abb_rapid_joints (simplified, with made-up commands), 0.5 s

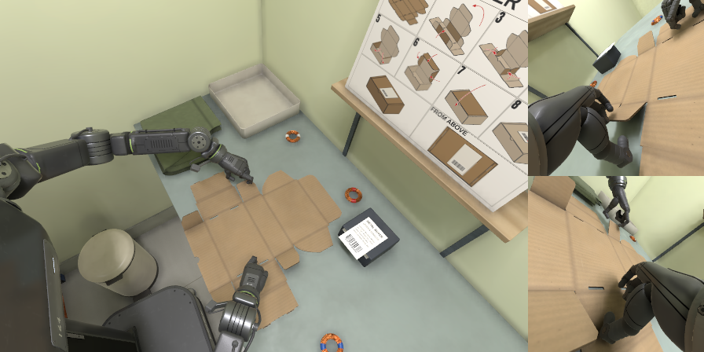R joints 18 34 -46 104 40 -43 -5, 466 -59 806, 13 15 -98, 64 74 20, 28, tips 13 11 90, 13 67 92, 5 37 62, -8 34 55, -18 33 51. L joints 30 44 -38 80 84 -44 -45, 565 228 832, 13 -17 -98, -65 73 -21, 29, tips 13 -11 91, 13 -67 91, 5 -37 63, -8 -34 56, -18 -33 50. Torso joints 762. Base. Camera 418 -267 1650, 23 49 -84, 89 -45 -2
T_ROB_R: MoveAbsJ [18.3,33.8,-46.2,103.8,40.4,-43.0,-5.4], v10, fine, tool0;
T_ROB_R: g_MoveTo 28.5;
T_ROB_R: Set_thumb [12.8,11.0,90.5];
T_ROB_R: Set_index [13.3,67.5,91.6];
T_ROB_R: Set_middle [5.1,36.6,62.5];
T_ROB_R: Set_ring [-8.3,33.5,55.3];
T_ROB_R: Set_little [-17.9,33.1,50.5];
T_ROB_L: MoveAbsJ [29.8,43.5,-38.4,80.0,84.3,-44.5,-45.0], v10, fine, tool0;
T_ROB_L: g_MoveTo 28.8;
T_ROB_L: Set_thumb [13.3,-10.8,90.6];
T_ROB_L: Set_index [13.0,-67.5,91.0];
T_ROB_L: Set_middle [5.0,-36.9,62.6];
T_ROB_L: Set_ring [-8.1,-33.9,56.0];
T_ROB_L: Set_little [-18.0,-33.1,50.0];
Set_torso [762.1];
Set_base [0.0,0.0,0.0];

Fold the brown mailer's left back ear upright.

T_ROB_R: MoveAbsJ [17.9,33.8,-46.3,103.7,40.3,-42.5,-5.5], v10, fine, tool0;
T_ROB_R: g_MoveTo 28.8;
T_ROB_R: Set_thumb [13.2,10.2,90.8];
T_ROB_R: Set_index [13.3,67.6,91.6];
T_ROB_R: Set_middle [5.1,36.9,61.9];
T_ROB_R: Set_ring [-8.3,33.6,55.1];
T_ROB_R: Set_little [-17.7,33.1,50.6];
T_ROB_L: MoveAbsJ [33.4,35.4,-38.9,73.1,83.0,-42.1,-48.0], v100, fine, tool0;
T_ROB_L: g_MoveTo 28.9;
T_ROB_L: Set_thumb [12.8,-11.3,90.4];
T_ROB_L: Set_index [13.6,-67.9,91.1];
T_ROB_L: Set_middle [4.9,-36.8,61.7];
T_ROB_L: Set_ring [-8.2,-34.0,55.2];
T_ROB_L: Set_little [-17.8,-33.2,49.9];
Set_base [0.0,-0.3,0.0];
